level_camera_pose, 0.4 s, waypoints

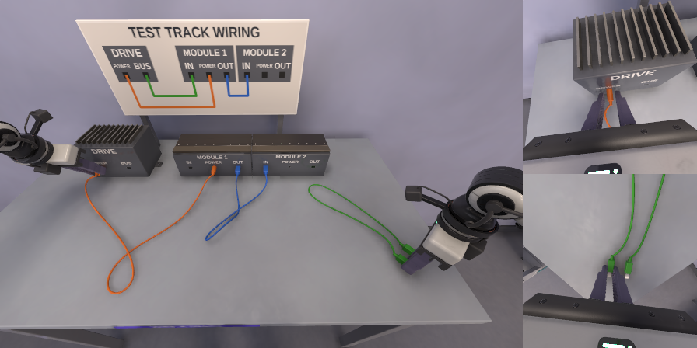R 353 483 184, 1 100 -2, 76 0 65, 13. L -532 442 464, -1 85 52, 100 0 1, 26. Base. Head 3 45. Camera 499, 0 70 71, 100 0 0
R588621296501600498576500565013 L367610366499585552600500501026 B500500500 E500500

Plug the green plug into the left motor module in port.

R588612306501600509566492575000 L377599361510588547599493491026
